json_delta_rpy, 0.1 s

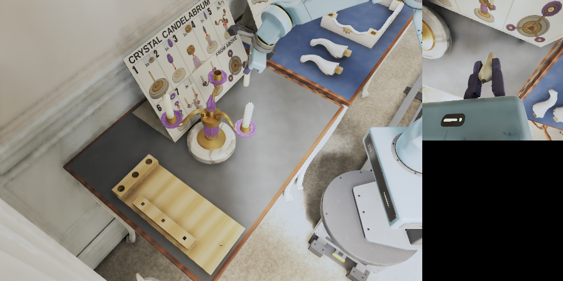R 592 -232 142, 37 -4 -93, -13 -99 -1, 17. Camera 708 526 878, 0 -55 -84, -100 1 -1

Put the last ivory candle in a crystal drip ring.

{"arm": {"position": {"x": 3.4, "y": 2.5, "z": 23.8}, "grip": 0.00}}
